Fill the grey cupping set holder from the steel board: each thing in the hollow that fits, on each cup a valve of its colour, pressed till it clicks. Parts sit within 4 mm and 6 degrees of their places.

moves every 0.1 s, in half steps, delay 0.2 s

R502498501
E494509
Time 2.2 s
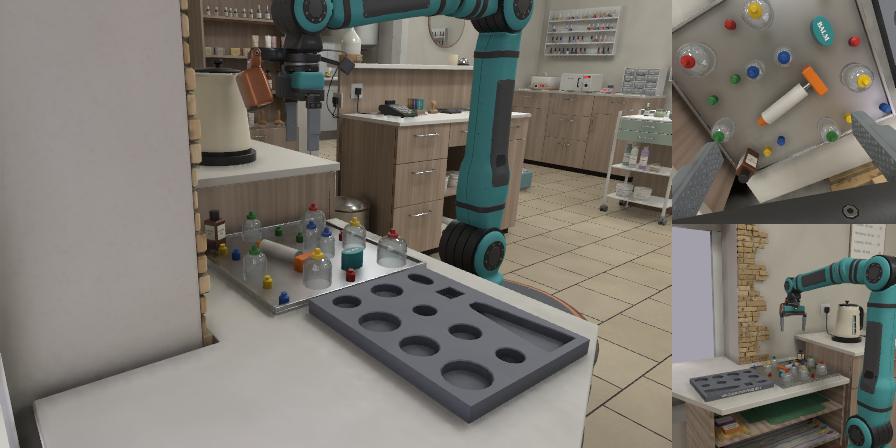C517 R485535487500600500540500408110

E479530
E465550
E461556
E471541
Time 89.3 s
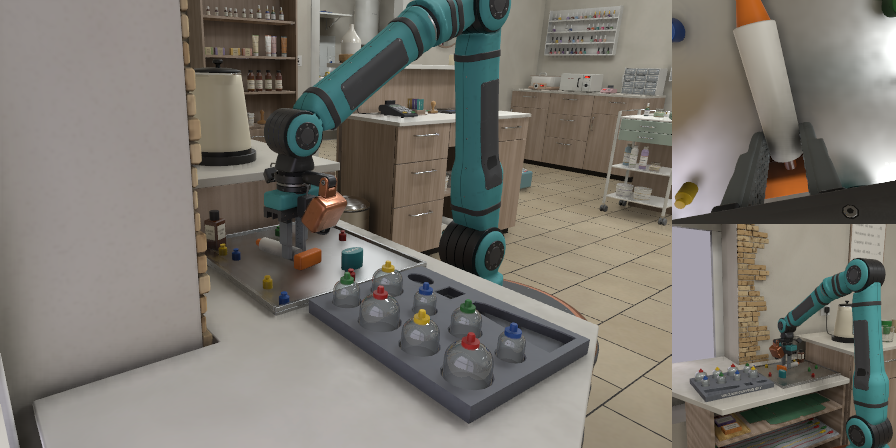C517 R482585478500600500564500577027

R585426434500508500500
R594430428500508500500
R598434427499508498500
R602442425499508499500
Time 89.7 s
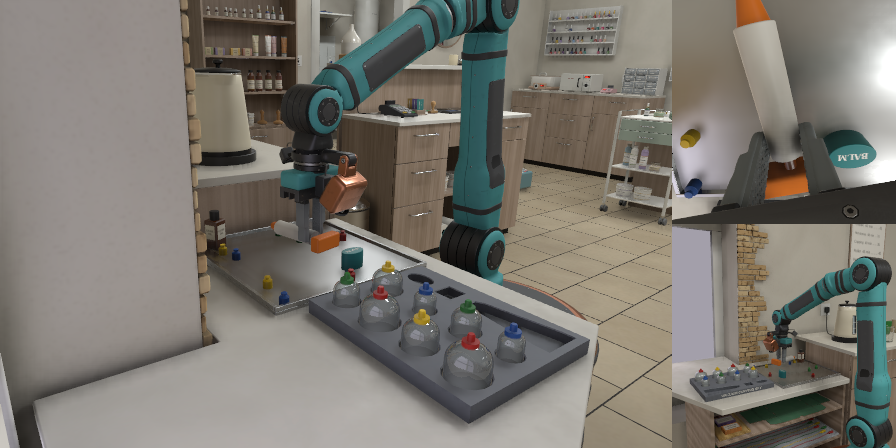C517 R493573469499600500566500575027

R603452423499508499500
R606464420499508499500
R608476419499508499500
R610486418499508499500
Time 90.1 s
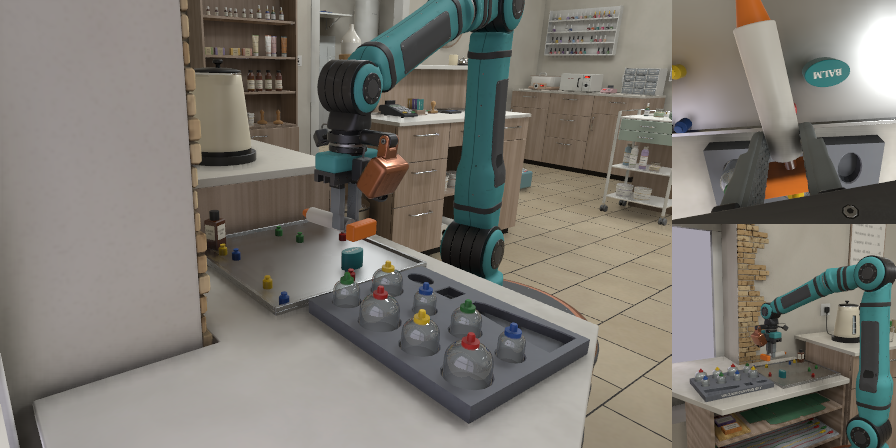C517 R510564457499600500570500572027

R612494416499508499500
R612500417499508499500
R611504415499508499500
R610510417499508499500
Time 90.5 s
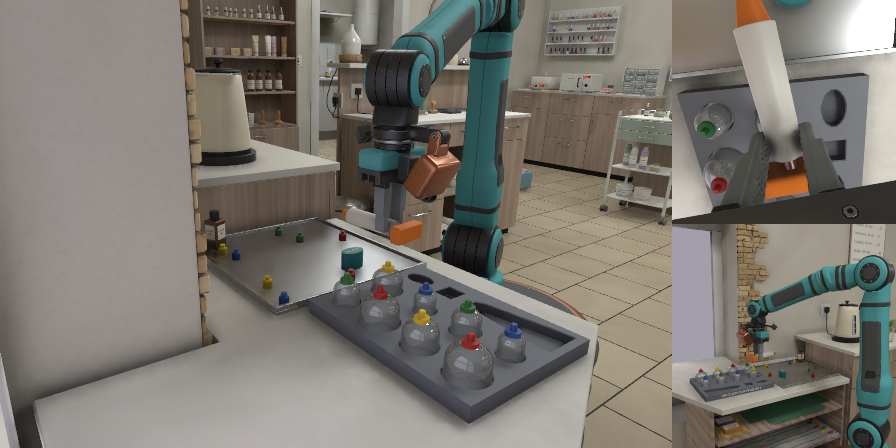C517 R525562445499600500572500569027

R608518417499508499500
R607528419499508499500
R606536420498508499500
R606544422498508499500
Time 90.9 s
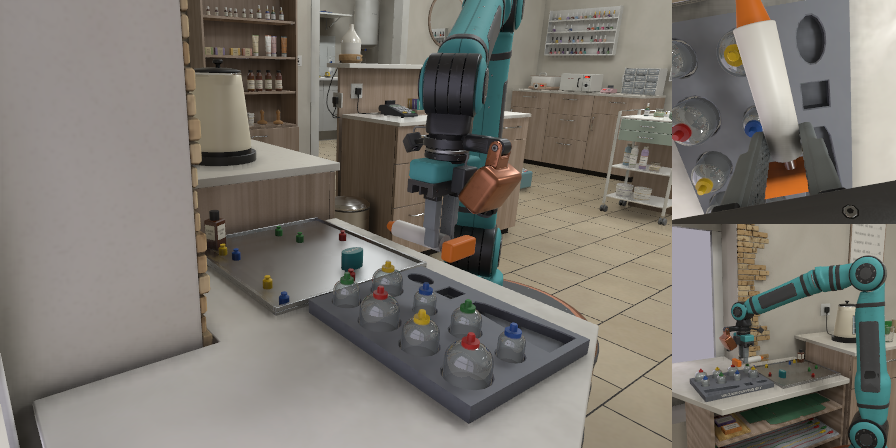C517 R545564429499600500576500565027

R602548424498508499500
R592550431498508499500
R580550441
R557548458
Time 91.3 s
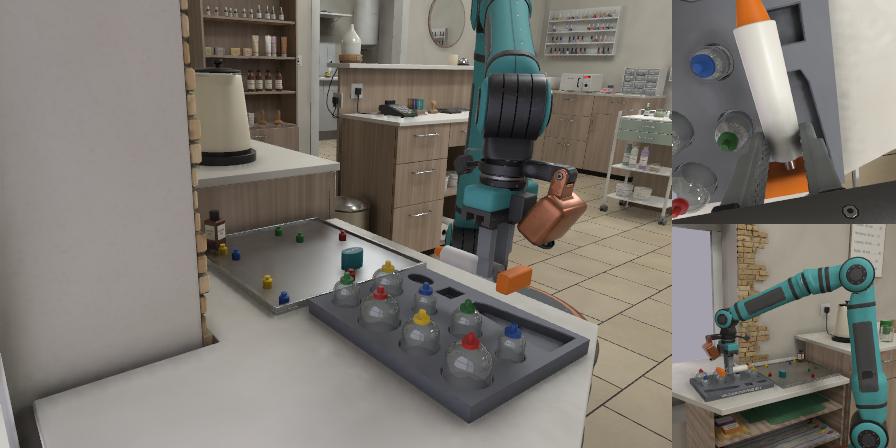C517 R562572416499600500579500562027

R534544475
R516530489
hold
hold
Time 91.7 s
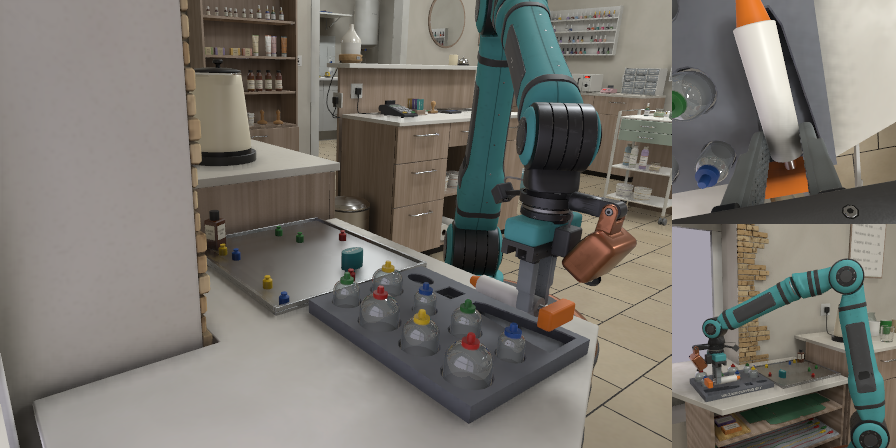C517 R571580409500600500580500560027

hold
hold
R500506503500502500500
R500516503
R500526503
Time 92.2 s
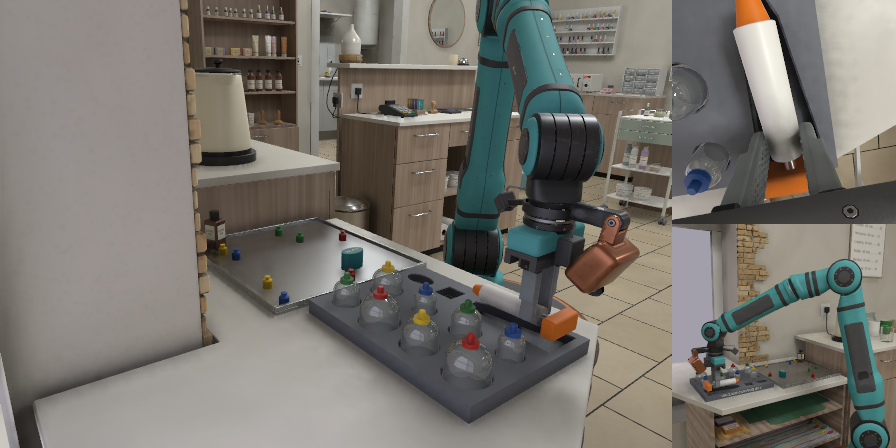C517 R571581409500600500580500560027

R502530501
R500526500
R500522500
R500520500
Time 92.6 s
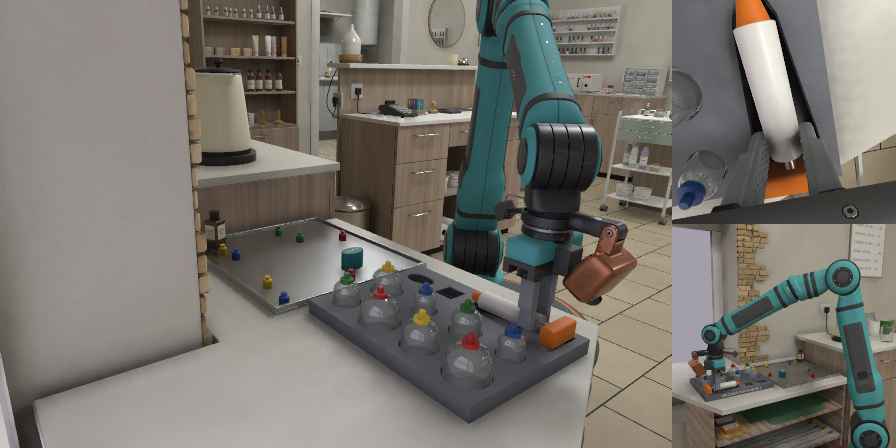C517 R571585409500600500580500559027

hold
hold
hold
R503498500
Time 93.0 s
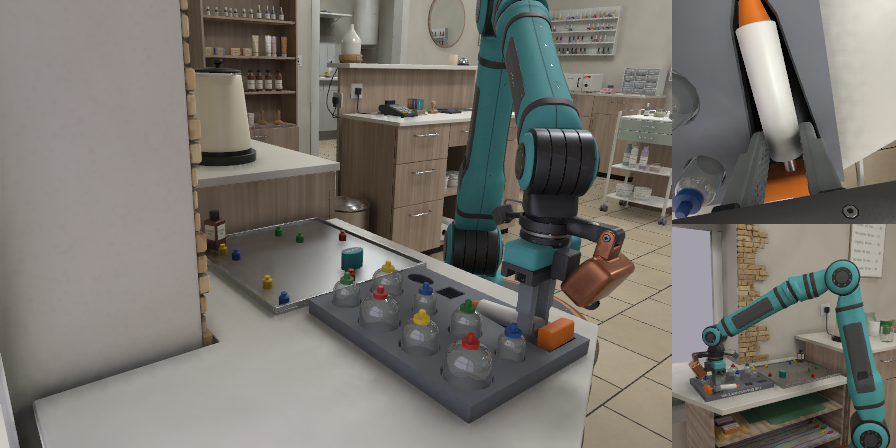C517 R571586409500600500580500559027

R502470501
R503456502
R503456502
R502470501
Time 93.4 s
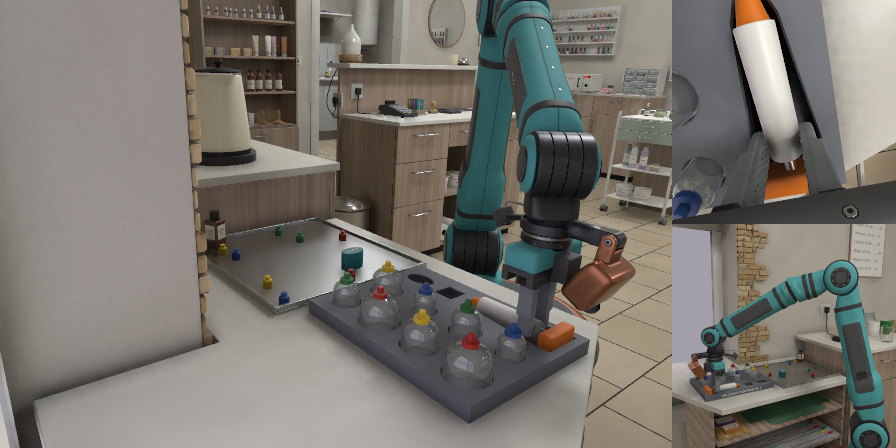C517 R571585409500600500580500559027

hold
hold
hold
hold
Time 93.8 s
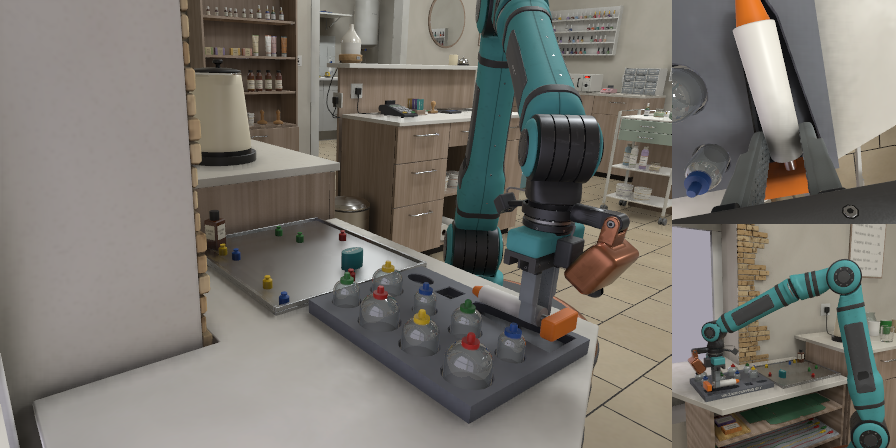C517 R571581409500600500580500559027

hold
R502506501
R502516501
R500526503
R500530503
R500528503
R502524501
